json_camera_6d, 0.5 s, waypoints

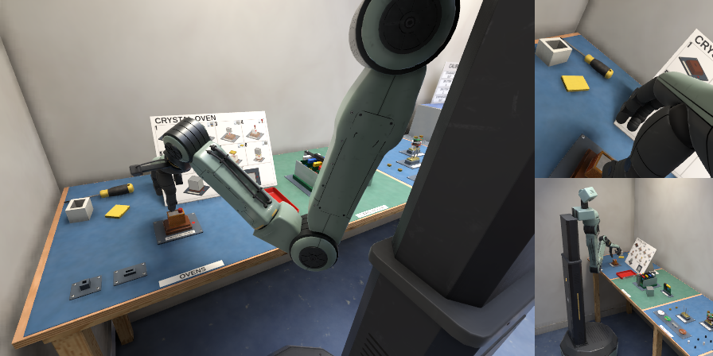R -278 52 684, -15 82 55, -55 -53 64, 56, tips 19 17 149, 31 93 150, 8 93 150, -13 49 75. Base. Camera 483, 6 -89 -46
{"arm": {"position": [-0.278, 0.052, 0.684], "rotation": [-0.819, 0.206, -0.535, -0.553, -0.531, 0.642], "gripper": 0.056, "thumb": [0.019, 0.017, 0.149], "index": [0.031, 0.093, 0.150], "middle": [0.008, 0.093, 0.150], "ring": [-0.013, 0.049, 0.075]}, "base": [0.000, 0.000, 0.000]}

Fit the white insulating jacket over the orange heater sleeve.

{"arm": {"position": [-0.384, 0.014, 0.682], "rotation": [-0.430, 0.366, -0.825, -0.825, -0.530, 0.195], "gripper": 0.083, "thumb": [0.019, 0.006, 0.149], "index": [0.031, 0.106, 0.150], "middle": [0.008, 0.106, 0.150], "ring": [-0.013, 0.049, 0.079]}, "base": [0.000, 0.000, 0.000]}
